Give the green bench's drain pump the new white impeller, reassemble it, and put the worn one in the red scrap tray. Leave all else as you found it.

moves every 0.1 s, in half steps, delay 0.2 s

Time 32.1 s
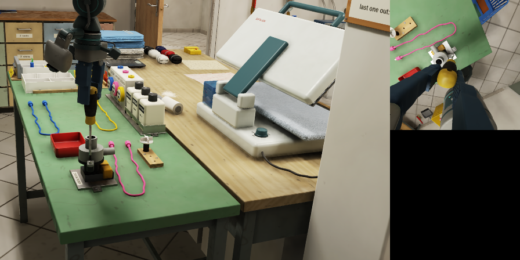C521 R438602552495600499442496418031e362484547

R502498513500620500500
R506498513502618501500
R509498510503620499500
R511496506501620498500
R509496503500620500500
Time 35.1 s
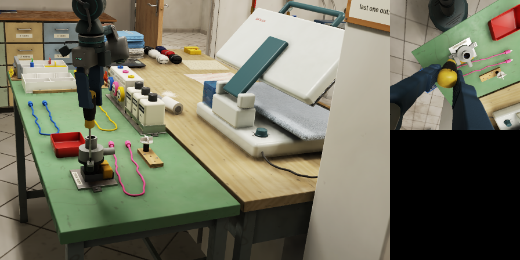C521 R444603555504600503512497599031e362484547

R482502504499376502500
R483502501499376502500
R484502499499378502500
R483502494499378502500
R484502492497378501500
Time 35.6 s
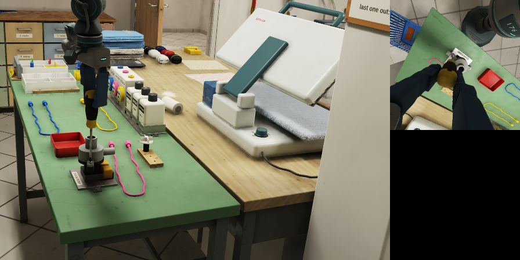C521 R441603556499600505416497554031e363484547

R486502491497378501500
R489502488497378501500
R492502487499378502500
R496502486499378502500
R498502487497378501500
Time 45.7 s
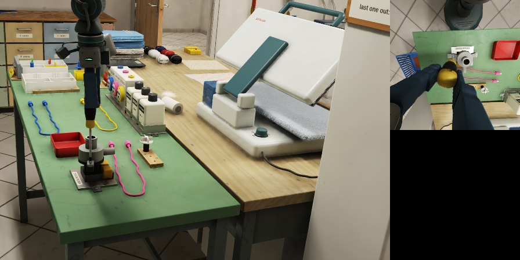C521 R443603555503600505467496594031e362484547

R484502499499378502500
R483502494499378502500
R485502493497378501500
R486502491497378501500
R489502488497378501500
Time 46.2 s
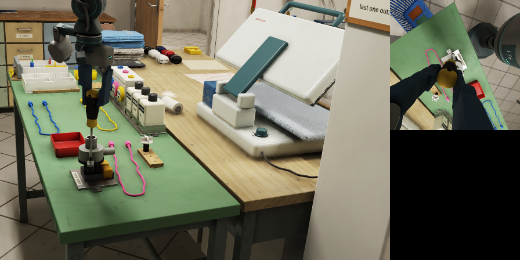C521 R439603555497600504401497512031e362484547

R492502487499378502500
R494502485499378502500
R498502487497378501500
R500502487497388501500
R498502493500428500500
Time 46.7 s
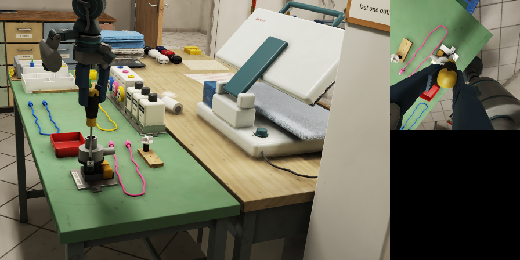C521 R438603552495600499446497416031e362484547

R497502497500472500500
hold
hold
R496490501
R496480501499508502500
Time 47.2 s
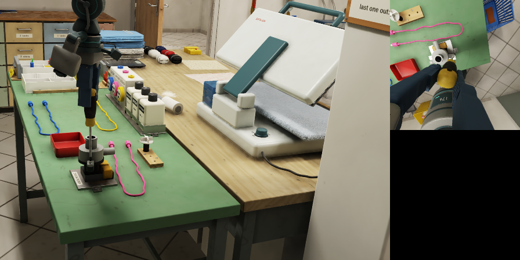C521 R439603551496600497485497401031e362484547

R492480506500548500500
R488490511501590498500
R482496515500610500500
R478496516502614501500
R477494518502614501500
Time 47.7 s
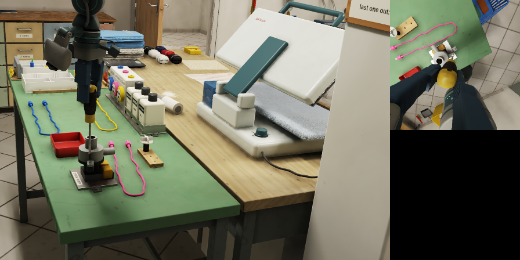C521 R437601552495600499444496417031e360484547

R475492519502614501500
R476494519502614501500
R478494520500614500500
R481494519500614500500
R481496519503616499500
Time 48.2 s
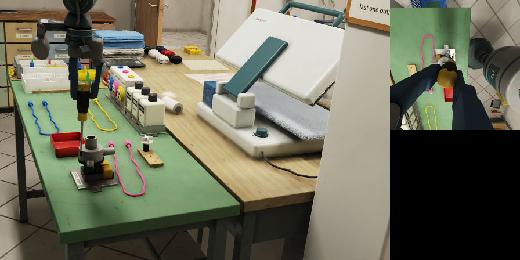C521 R432600557496600504400496508031e354482547

R485496518503616499500
R489496520500614500500
R494496519500614500500
R495498520500614500500
R498500518503614499500
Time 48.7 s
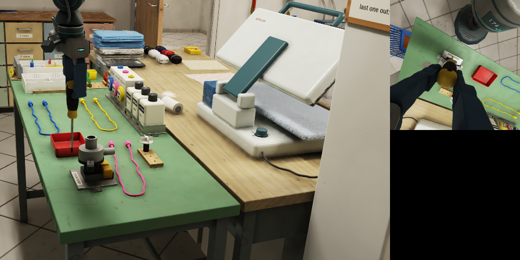C521 R428599562502600505459497591031e348481547

R502500518501616498500
R505500516500616500500
R505500516500614500500
R504502518501614498500
R505502516501616498500
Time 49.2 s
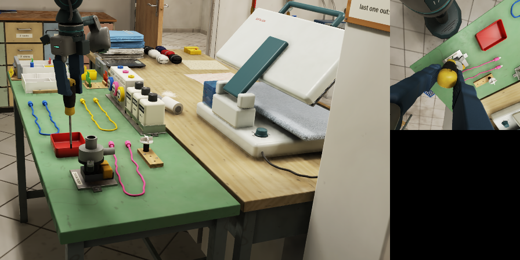C521 R429600566505600500560497580031e349481548

R503502516503616499500
R503502516502616501500
R499502515500614500500
R498502512500614500500
R493500508500616500500
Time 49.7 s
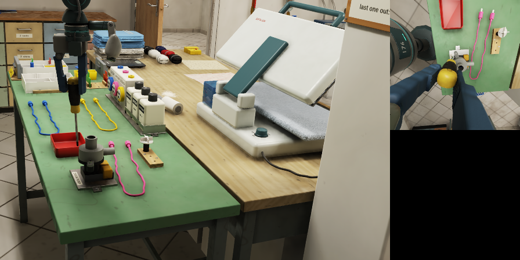C521 R431601571503600496599497486031e353482551

R492500506502608501500
R492502504500568500500
R496506501
R497510501500504500500
R498512499502492501500
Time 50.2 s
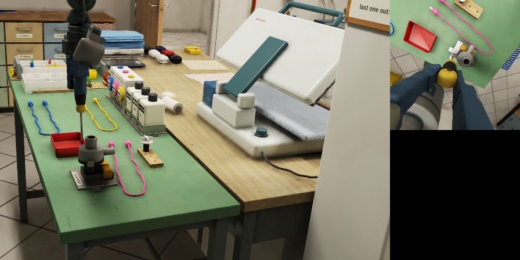C521 R429602573499600495557496418031e356483552

R503508499500450500500
R508504501500406500500
R509504503500384500500
R509504505500380500500
R508504509500378500500
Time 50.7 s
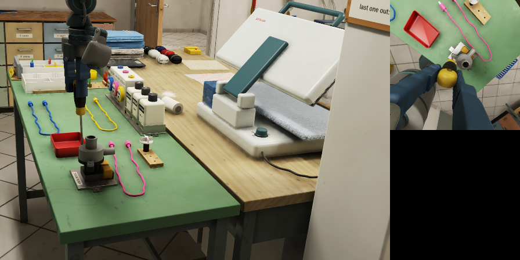C521 R431604573501600495587496451031e357483552

R505504510500378500500
R502504511500378500500
R500504513502378501500
R497504514500378500500
R496504513500378500500
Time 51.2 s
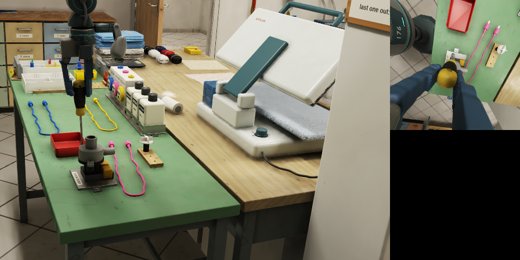C521 R433604575505600499583496556031e356483552

R492504512500378500500
R490504511502378501500
R487504508500380500500
R485504508500380500500
R484504503499378502500
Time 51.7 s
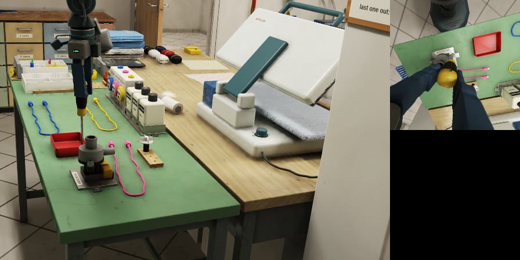C521 R432604579503600504487497599031e356483552

R485504501499378502500
R484504497499378502500
R483504494500378500500
R485502493500378500500
R489502490499378502500
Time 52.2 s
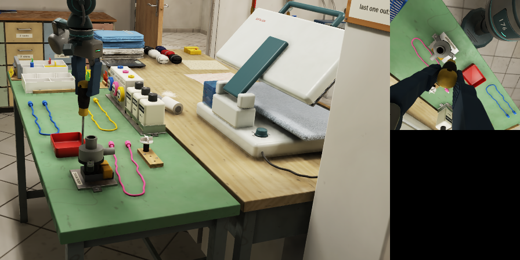C521 R429604579498600504405497532031e356483552

R491502489499378502500
R492502487500380500500
R494502485500380500500
R498502487500378500500
R502502488500378500500
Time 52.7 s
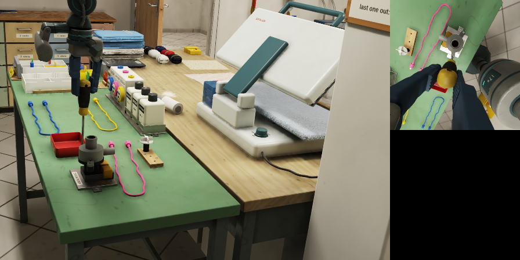C521 R427604576495600500429497429031e357483552

R503502491500388500500
R502502494500428500500
R499502497500472500500
hold
hold
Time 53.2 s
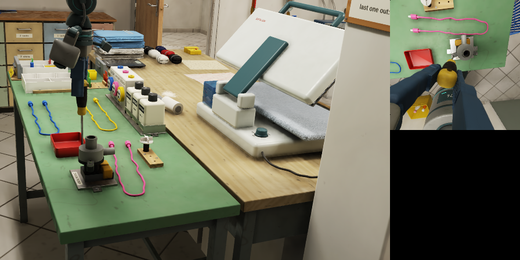C521 R428604574497600496508497400031e357483552

R497494501
R497486501500508500500
R494486504500548500500
R491492508502594501500
R492496512502616501500
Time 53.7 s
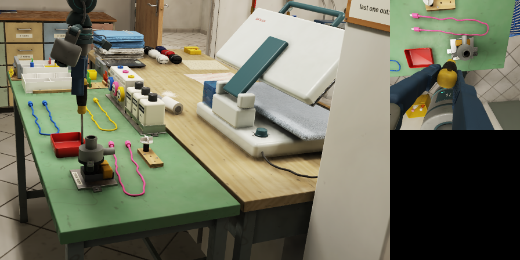C521 R428602574496600497495496400031e356483552

R494496511500620500500
R498498512500620500500
R500498513502620501500
R502498511502620501500
R505498510500618500500
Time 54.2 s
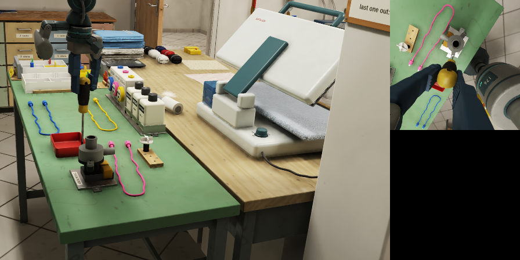C521 R427602577495600502409496460031e356483552

R508498507500618500500
R511496506503620499500
R510496501503620499500
R511498499501620498500
R510498497500620500500
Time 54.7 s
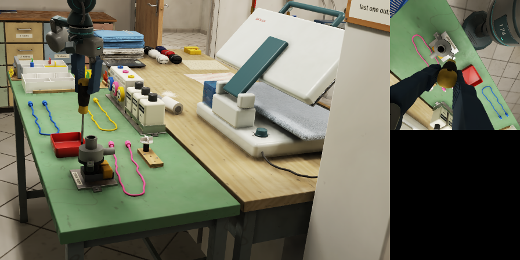C521 R430602579499600506423496564031e355483552

R510498495500620500500
R509496492500620500500
R506498489501620498500
R502498488501620498500
R501498485500620500500
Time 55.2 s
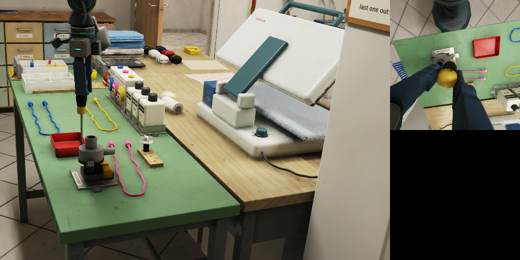C521 R433602578504600503523496597031e355483552

R498496487500620500500
R496496486500620500500
R491498489500622500500
R489500490500614500500
R492506493498570499500
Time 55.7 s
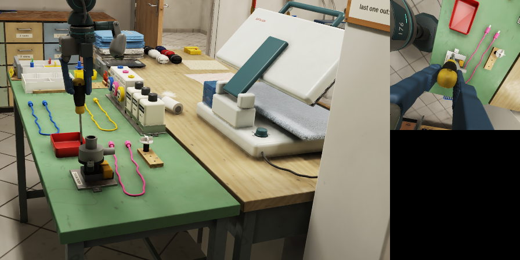C521 R433602574504600498598496522031e355483552

R496512499498518499500
R503508505500454500500
R504502508499406502500
R503502510499384502500
R500502513499378502500
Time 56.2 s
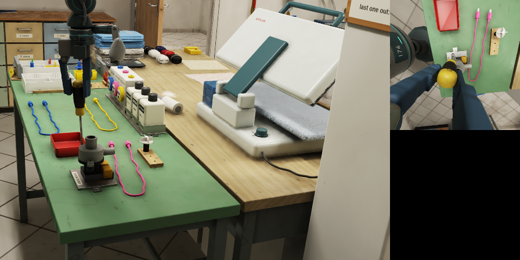C521 R433604574505600497597496525031e356483552

R496502511499378502500
R494502513499378502500
R492502512499378502500
R488502511499378502500
R487502508499378502500
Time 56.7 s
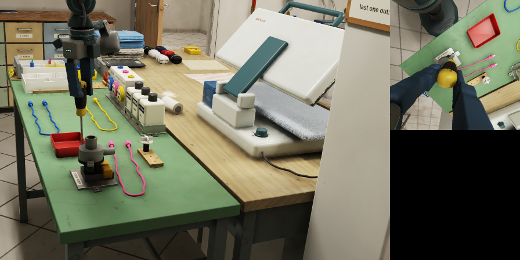C521 R433604578505600502521497598031e356483552

R485502506499378502500
R484502503499378502500
R483502501499378502500
R482502496497378501500
R483502494497378501500
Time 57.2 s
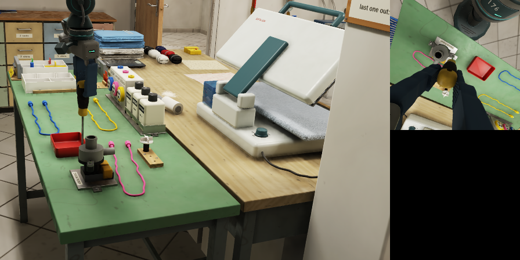C521 R430604579500600505421497562031e356483552

R486502491497378501500
R489502490497378501500
R489502488497378501500
R492502487497378501500
R496502486499376502500
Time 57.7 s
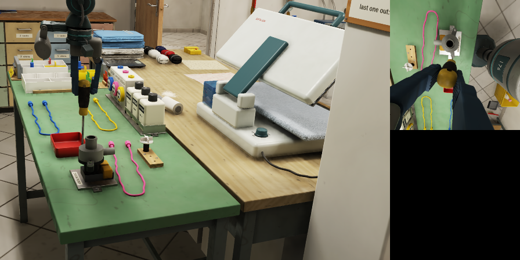C521 R427604577496600502410497457031e356483552

R499502485499378502500
R500502487500378500500
R502502488498386499500
R502502494498426499500
R499502497
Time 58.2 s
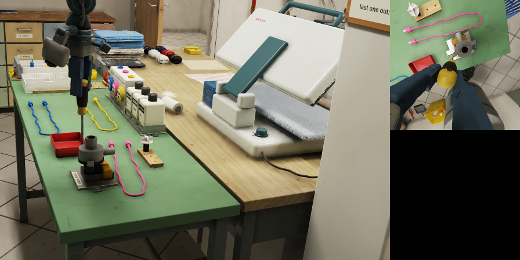C521 R428604574497600497497497400031e356483552

hold
hold
R498494499
R498486499499506502500
R494486504500548500500
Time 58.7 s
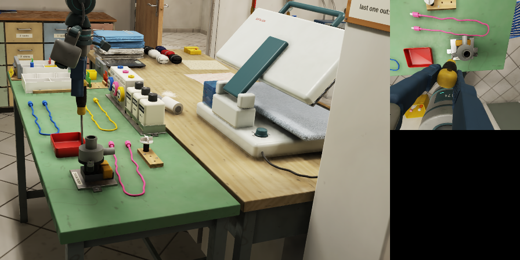C521 R428604574497600496509496400031e356483552

R490492509500594500500
R490496511502616501500
R496496511502620501500
R498498512502620501500
R500498513502620501500
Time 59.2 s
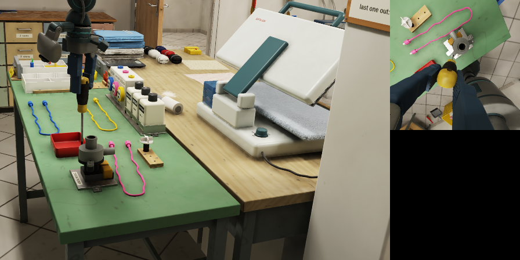C521 R427602576495600500435496424031e355483552

R502498511500620500500
R507498511500620500500
R510498508501620498500
R509498505503620499500
R510496501503620499500
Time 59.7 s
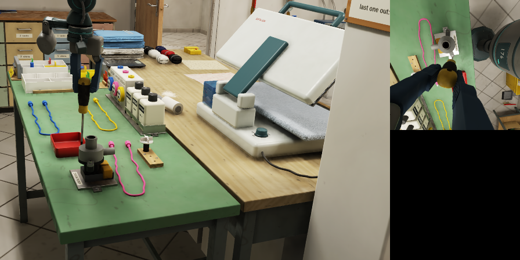C521 R429602579497600504403496525031e356483552

R511496499500620500500
R511496498500620500500
R510498495501620498500
R507498492501620498500
R504498489500620500500
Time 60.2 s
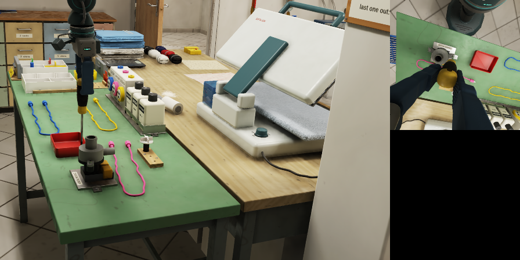C521 R432602579503600504479496598031e355483552

R504496489500620500500
R503496486500620500500
R498498487501620498500
R494498485500620500500
R491498489500620500500
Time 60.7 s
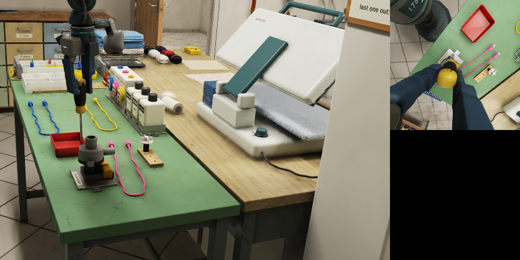C521 R433602575505600500579496562031e355483552

R491498490500612500500
R492506493498570499500
R496512499498518499500
R501510504500456500500
R504504508499406502500
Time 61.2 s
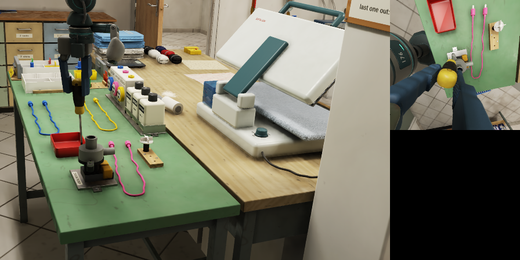C521 R432604573504600496600496493031e356483552

R503502510499382502500
R500502513499378502500
R498502512499378502500
R494502513499380502500
R492502512499380502500
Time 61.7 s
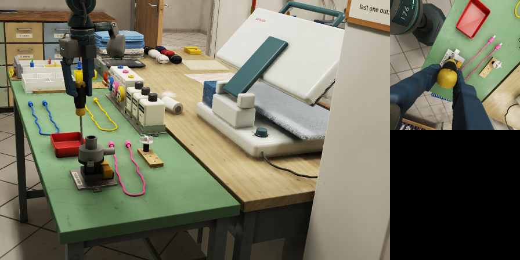C521 R433604576505600500560496580031e356483552

R488502511499378502500
R487502508499378502500
R485502506499378502500
R484502503499378502500
R483502501497378501500
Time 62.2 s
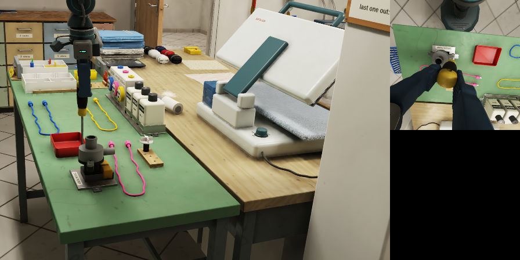C521 R431604579502600505456497590031e356483552

R484502499497378501500
R485502495499378502500
R486502491499378502500
R487502489499378502500
R489502488498378499500
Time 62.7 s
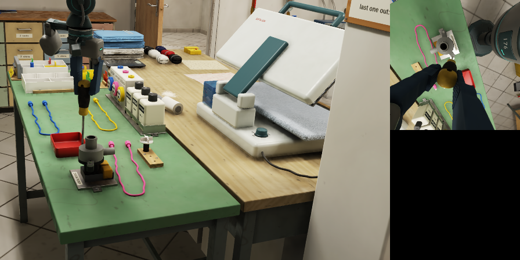C521 R428604578497600504400497499031e356483552

R492502487498378499500
R496502486497378501500
R498502487497378501500
R502502488499378502500
R502502488500386500500
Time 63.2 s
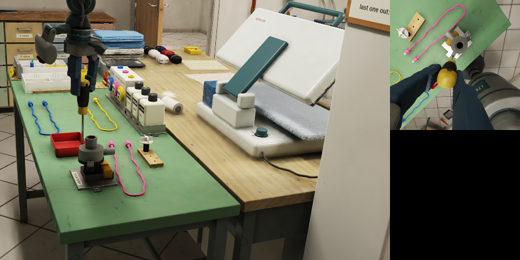C521 R427604575495600498457497410031e356483552

R501502492500428500500
hold
hold
R497502501499498502500
hold
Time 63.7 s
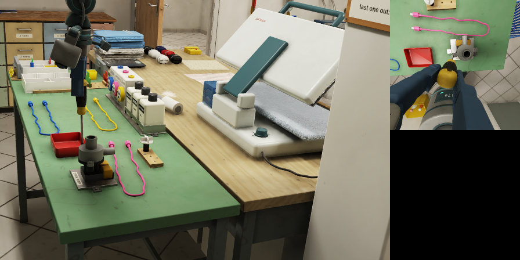C521 R428604574497600496509497400031e356483552

hold
R496494499500500500500
R496486499500508500500
R494486504500550500500
R491492508502594501500
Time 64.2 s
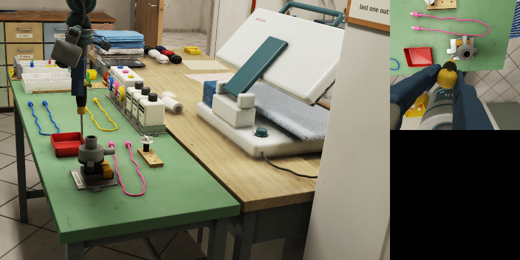C521 R428603574497600496507496400031e356483552

R492496512502616501500
R496496513502620501500
R497498514500620500500
R500498513500620500500
R502498511502620501500
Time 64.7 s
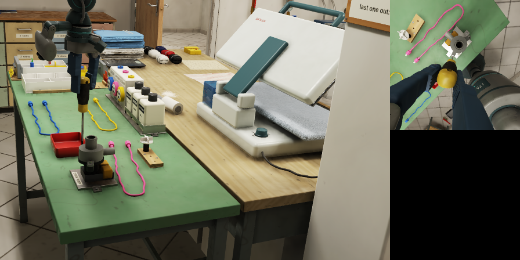C521 R427602577495600501420496440031e355483552

R508498509503620499500
R510498508501620498500
R509496505500620500500
R509496503502618501500
R511498499503620499500
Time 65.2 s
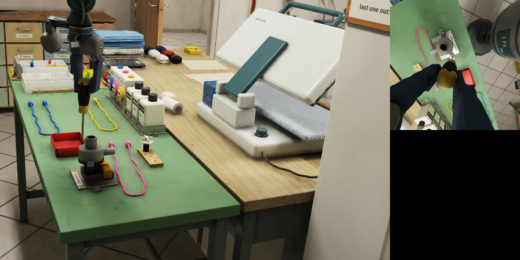C521 R429602579498600505411497546031e355483552

R512498496501620498500
R511498493500620500500
R507496492500620500500
R506498489501620498500
R502498488501620498500
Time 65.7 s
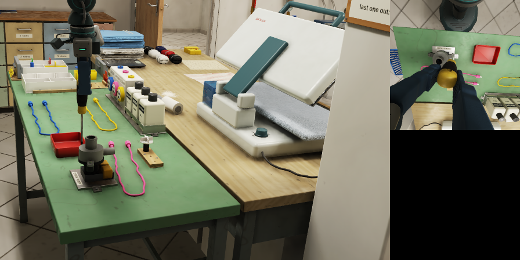C521 R433602578503600504501496600031e356483552

R500498487500620500500
R498496487500620500500
R496496486500620500500
R492496487500620500500
R489500490500612500500
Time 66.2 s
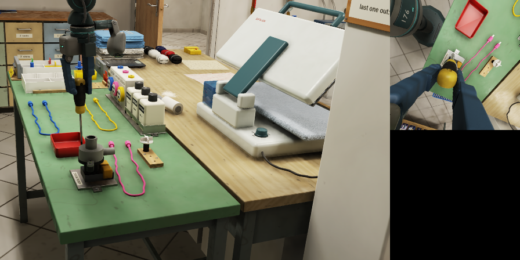C521 R433602575505600499590496543031e355483552

R491506495498572499500
R496512499498518499500
R503510505500454500500
R504504508499406502500
R503502510499384502500
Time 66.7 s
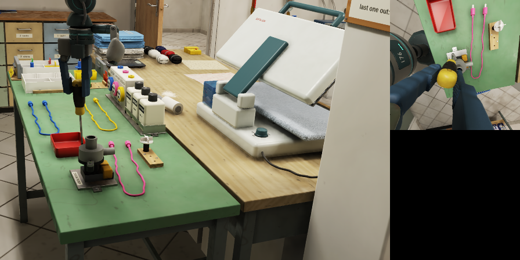C521 R432604574504600496600496505031e356483552

R501502511499378502500
R498502512499378502500
R494502513499378502500
R492502512499378502500
R488502511499378502500
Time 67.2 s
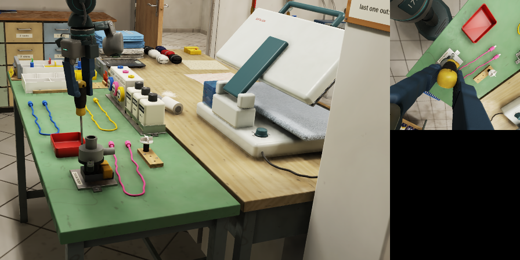C521 R433604577505600501542497591031e356483552

R487502508499378502500
R485502506499378502500
R484502503499378502500
R483502501497378501500
R484502499497378501500
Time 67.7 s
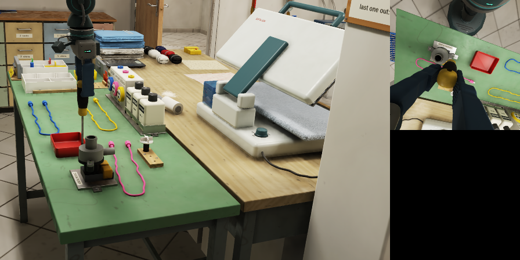C521 R431604579501600505437497577031e356483552

R485502495499378502500
R486502491499378502500
R487502489500378500500
R489502488498378499500
R494502487497378501500
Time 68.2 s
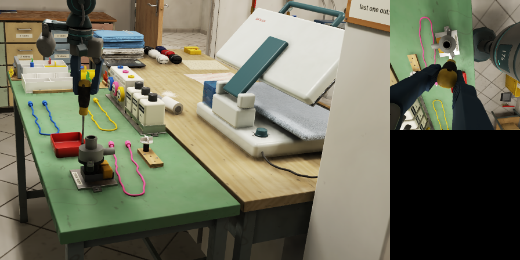C521 R427604578496600503403497477031e356483552

R496502486497378501500
R498502487500378500500
R500502487500378500500
R504502489500386500500
R502502494500428500500
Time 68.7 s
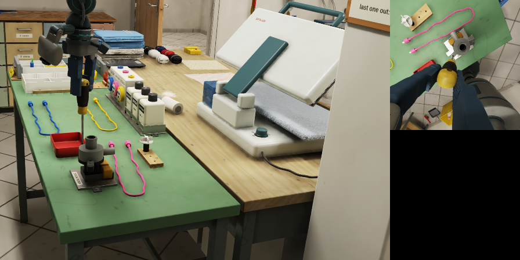C521 R427604574496600498477497403031e356483552

R499502497500472500500
hold
hold
R496494501
R496486501500508500500
R494486504500550500500
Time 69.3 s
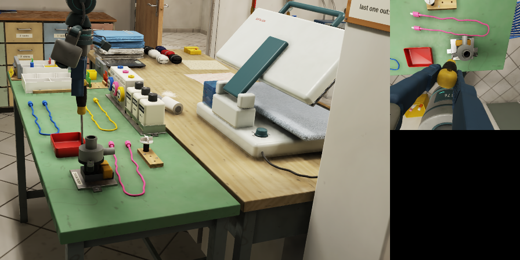C521 R428604574497600496510497401031e356483552

R493492508502594501500
R492496512502616501500
R494496513502620501500
R497498514502620501500
R502498511500620500500
